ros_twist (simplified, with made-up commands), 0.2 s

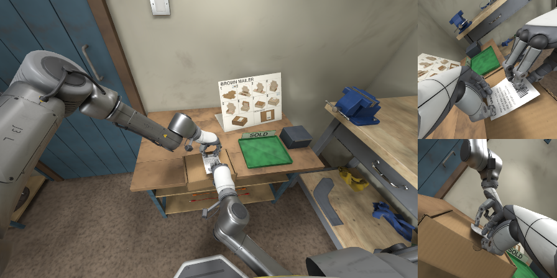R 491 -101 87, 67 -1 -74, 74 -2 67, 7, tips 18 43 132, 25 66 136, 7 66 135, -11 43 71. L 585 -97 89, 1 -2 -100, -14 99 -2, 26, tips 15 -30 133, 25 -71 135, 7 -72 135, -11 -44 71. Base. Head -9 46. Camera 130 -13 669, 69 -12 -72, -16 -99 0

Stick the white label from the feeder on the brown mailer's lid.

right_twist: {linear: {x: 0.000, y: 0.000, z: 0.000}, angular: {x: 0.00, y: 0.00, z: 0.00}}
right_gripper: {position: 0.047}
right_thumb: {thumb_x: -0.003, thumb_y: -0.021, thumb_z: -0.001}
right_index: {index_x: 0.000, index_y: 0.000, index_z: 0.000}
right_middle: {middle_x: 0.000, middle_y: 0.000, middle_z: 0.000}
right_ring: {ring_x: 0.000, ring_y: 0.000, ring_z: 0.000}
left_twist: {linear: {x: 0.000, y: 0.000, z: 0.000}, angular: {x: 0.00, y: 0.00, z: 0.00}}
left_gripper: {position: 0.017}
left_thumb: {thumb_x: 0.000, thumb_y: 0.003, thumb_z: 0.002}
left_index: {index_x: 0.000, index_y: -0.006, index_z: 0.003}
left_middle: {middle_x: 0.000, middle_y: -0.003, middle_z: 0.003}
left_ring: {ring_x: 0.000, ring_y: 0.000, ring_z: 0.002}
cmd_vel: {linear: {x: 0.000, y: 0.000}, angular: {z: 0.00}}
head: {pan: 0.00, tilt: 0.00}
